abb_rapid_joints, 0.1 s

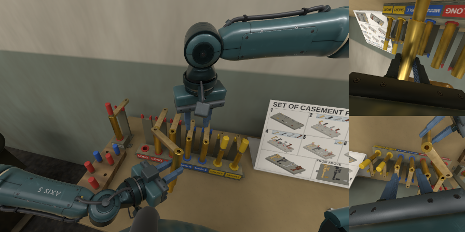R joints 118 35 -103 115 106 -87 77, 395 -123 304, 10 -9 -99, 1 100 -9, 40. L joints 76 34 -121 129 -38 -43 109, 354 -56 169, 49 -84 -24, 86 52 -5, 28. Torso joints 488. Base. Camera 114 -14 576, 76 -12 -64, -16 -99 0
T_ROB_R: MoveAbsJ [118.4,35.1,-103.3,115.2,105.8,-87.4,77.0], vmax, fine, tool0;
T_ROB_R: g_MoveTo 39.8;
T_ROB_L: MoveAbsJ [75.9,34.1,-121.3,128.6,-37.6,-43.4,108.8], vmax, fine, tool0;
T_ROB_L: g_MoveTo 28.2;
Set_torso [488.2];
Set_base [0.0,0.0,0.0];

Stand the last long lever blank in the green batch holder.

T_ROB_R: MoveAbsJ [116.4,28.2,-99.1,108.0,109.9,-88.2,62.7], vmax, fine, tool0;
T_ROB_L: MoveAbsJ [71.9,36.6,-116.6,125.7,-53.2,-41.4,116.2], vmax, fine, tool0;
T_ROB_L: g_MoveTo 0.5;
Set_base [-0.1,0.0,0.0];
